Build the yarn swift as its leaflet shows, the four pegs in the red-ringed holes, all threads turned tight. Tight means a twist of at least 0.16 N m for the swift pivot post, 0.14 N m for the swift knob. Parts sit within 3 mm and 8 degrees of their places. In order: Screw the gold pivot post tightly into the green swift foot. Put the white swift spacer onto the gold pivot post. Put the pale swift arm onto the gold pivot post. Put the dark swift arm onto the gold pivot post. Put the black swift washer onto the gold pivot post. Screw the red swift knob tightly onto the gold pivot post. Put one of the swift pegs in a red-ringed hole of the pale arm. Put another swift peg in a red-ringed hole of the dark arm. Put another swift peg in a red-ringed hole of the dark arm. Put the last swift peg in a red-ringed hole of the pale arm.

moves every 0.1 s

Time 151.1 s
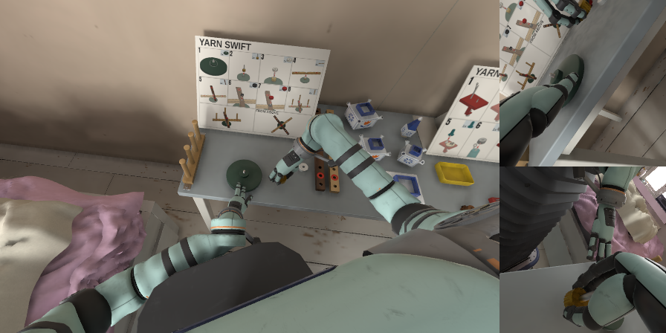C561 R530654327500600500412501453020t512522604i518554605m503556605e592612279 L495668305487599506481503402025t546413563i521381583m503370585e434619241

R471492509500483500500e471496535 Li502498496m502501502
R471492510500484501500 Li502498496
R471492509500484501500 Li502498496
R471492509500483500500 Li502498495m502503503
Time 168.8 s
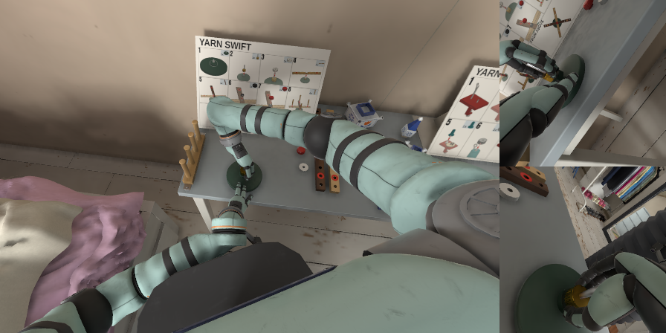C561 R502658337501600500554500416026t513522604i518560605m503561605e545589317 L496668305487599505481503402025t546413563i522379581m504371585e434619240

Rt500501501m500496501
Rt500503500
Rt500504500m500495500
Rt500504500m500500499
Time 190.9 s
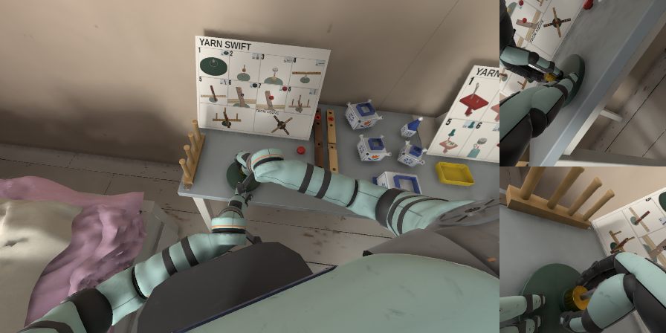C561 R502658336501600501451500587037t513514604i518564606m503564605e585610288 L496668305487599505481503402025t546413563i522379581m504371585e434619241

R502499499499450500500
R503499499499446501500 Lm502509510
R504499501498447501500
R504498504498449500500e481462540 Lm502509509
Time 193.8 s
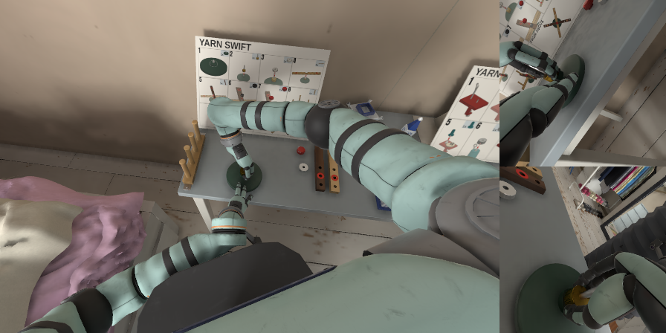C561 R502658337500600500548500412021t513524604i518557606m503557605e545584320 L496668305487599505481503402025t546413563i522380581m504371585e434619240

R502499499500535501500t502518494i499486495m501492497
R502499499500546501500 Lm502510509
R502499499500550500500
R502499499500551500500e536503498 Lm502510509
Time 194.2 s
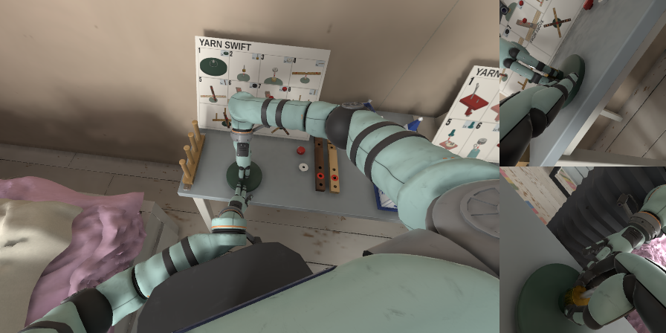C561 R502658336501600500486500401020t512524604i519556605m503557605e557585320 L495668305487599505481503402024t546413563i522379581m504372585e434619240

R501499499500551501500 Lm502509509
R501499499500551501500
R501499499500551501500
R501499499500551501500
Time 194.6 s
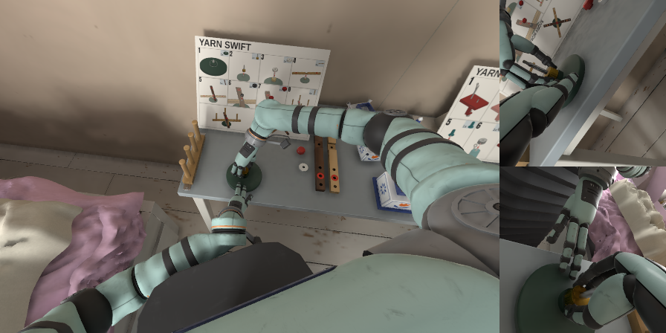C561 R502658336501600500426501433020t513524604i519556605m504556605e577586316 L495668305487599505481503402025t546413563i522379581m504371585e434619240

R502500499501551500500 Lm502510510
R502500499501551500500
R501500498500550501500e517513483
R500500498500550502500 Lm502509510
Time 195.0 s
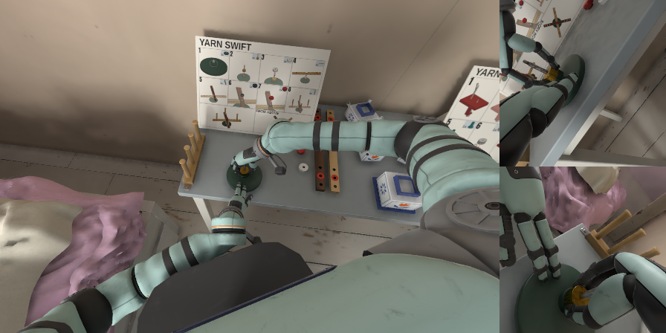C561 R502658336502600499401502513020t512524604i519556605m503556605e590587310 L496668305487599505481503402025t546413563i522379581m504371585e434619241

R500500499501551501500t504519493i498487496m500493498
R500500499501551501500 Lm502509509
R501499500501543501500 Lm502510510
R501499501501532500500t503515495i499490497m500495498
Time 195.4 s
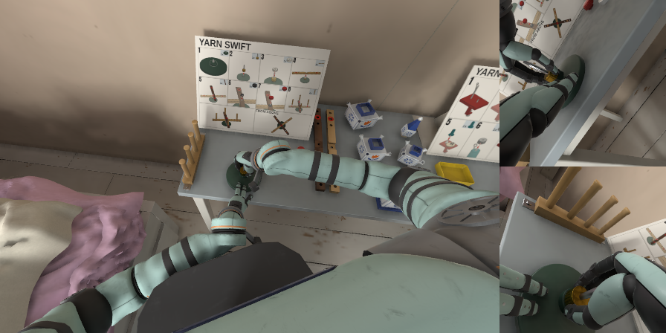C561 R502658336500600499435501576020t513524604i518556605m503556605e589605294 L495668305487599506481503402025t546413563i522379581m504371586e434619240

R501499500501518499500t500506499i500496499m500498499 Lm502509509
Rt499500500i501500500m500501500 Lm502510509
Rt499499500i500501500m500501500
Rt500499500i500501500m500502500 Lm502509508
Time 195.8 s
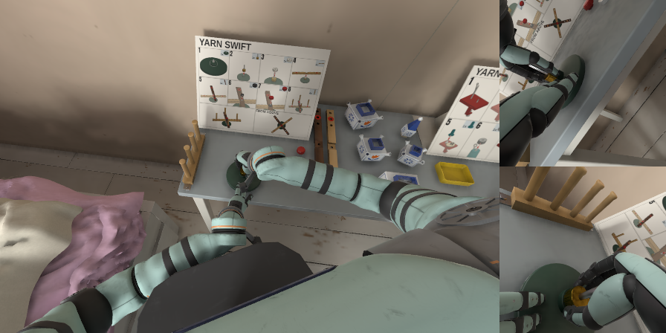C561 R502658336500600499448501585024t512521604i518558605m503558605e586609290 L495668305487599506481503402024t546413563i522380581m504372586e434619240

Rt500498500i500502500m500503500
Rt500494500i500505500m500505500 Lm503508508
Rt500493500i500506500m501505500
Rt500495500i499504500
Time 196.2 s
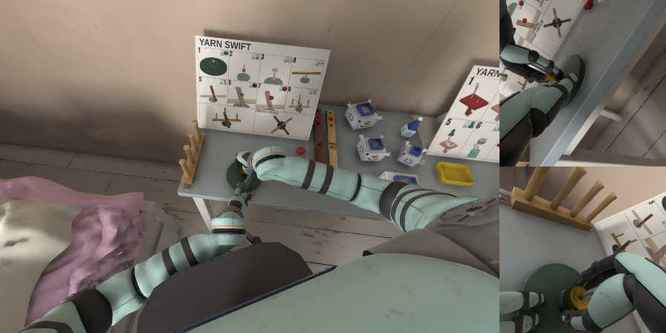C561 R502658336500600500448501585035t512516604i518563606m503563605e586609290 L495668305487599505481503402025t546413563i522379581m504371585e434619240

R501500500
R501500500500492501500
R501500499500480501500
R502500499500466500500
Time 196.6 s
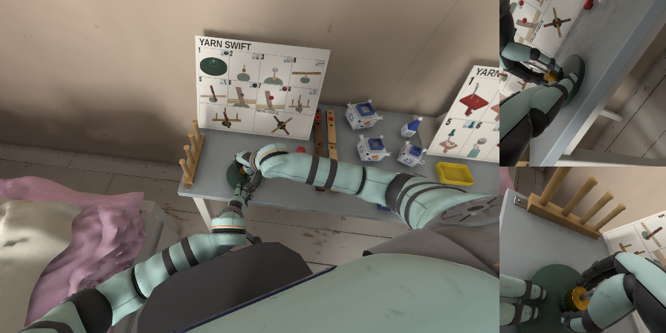C561 R502658335500600500430500572037t512515604i517564605m504564605e588606293 L495668305487599505481503402025t546413563i522379581m504371585e434619241

R502500499500454500500 Lm502509509
R502500500499450500500
R503499502499451500500t500501500i500499500e486455544
R503497503499457501500t500503500i500498500m500499500
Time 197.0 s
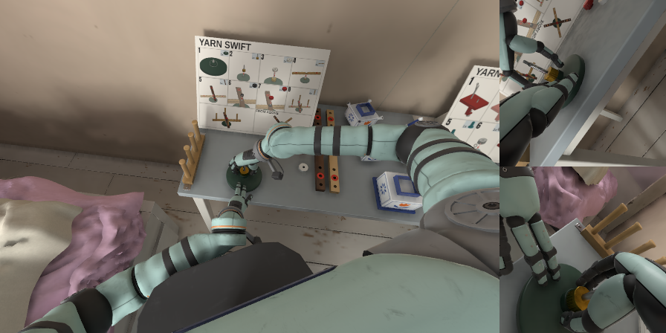C561 R502659335502600501401501514037t512515604i517564605m504564605e590587311 L495668305487599505481503402025t546413563i522379581m504371586e434619240

R502497502499466501500t501512498i500492498m500496499
R501498500499478501500t501503500i500497500m500499500
Rt501510498i500493499m500496499
Rt500495501i500503501m500500501
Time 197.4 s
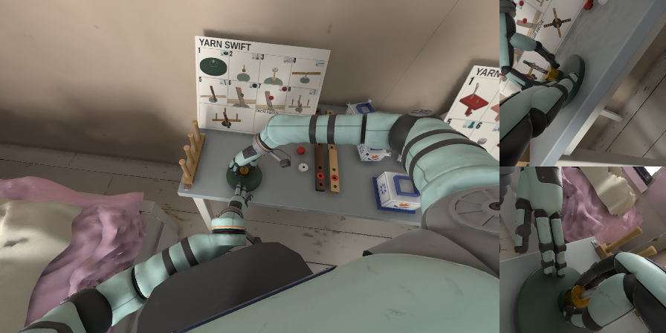C561 R502658336500600500402500480025t513522604i517558605m504561604e586584315 L495668305487599506481503402025t546413563i522379581m504371586e434619240

R501499500t499496501i500501501
Rm500496501
Rt500499500
Rm500494500
Rm500494500
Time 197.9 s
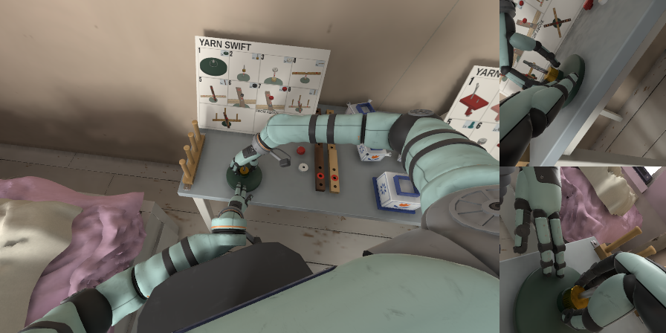C561 R502658336500600500402500480028t513518605i517560606m504557606e586583315 L495668305487599505481503402025t546413563i522380581m504371586e434619240

Rt500506499i500494499m500498499
Rt501516497i500488497m500495498
R502500499t502524492i500483494m500492496
Rt501517495i500488496m500493497
Rt501517495i499487496m500492497 Lm502508509
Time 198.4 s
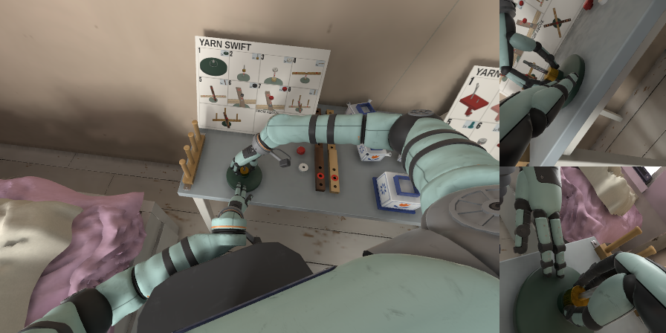C561 R502658336500600500402500480021t513523604i518556605m503555605e586584315 L495668305487599506481503402025t546413563i522379581m504371586e434619240

Rt501519494i499485496m500491497
Rt502522493i499484495
Rt501517495i500487496m501493497 Lm502510510
Lm502511511
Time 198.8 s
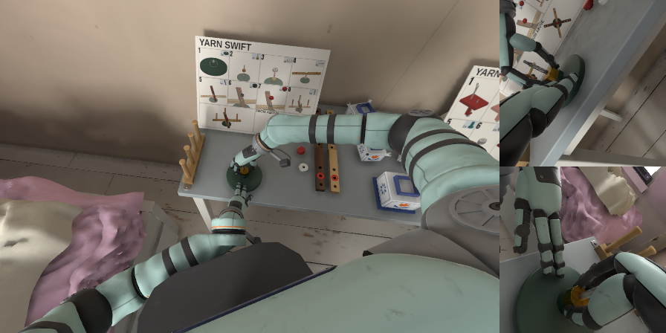C561 R502658336500600500402500480020t513522604i518556605m503555605e586584315 L495668305487599506481503402025t546413563i522380581m504371586e434619240

R502500500500512500500
R502500499500530500500t501520493i499486495m501492497 Lm502511510
R501500499500529500500t502522492i498484494m500491497
R501500499501514501500t504524491i498483493m500490496 Lm502510509
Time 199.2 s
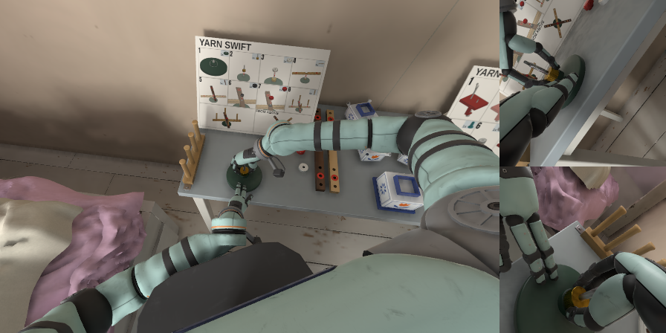C561 R502658336500600500401500513020t509523604i518555605m503555605e589583314 L495668305487599506481503402024t546413563i522380581m504372586e434619241

Rt506524491i498483494 Lm502507506
Rt507524491i499484494
Rt508525491
R501500500500510500500 Lm502508508
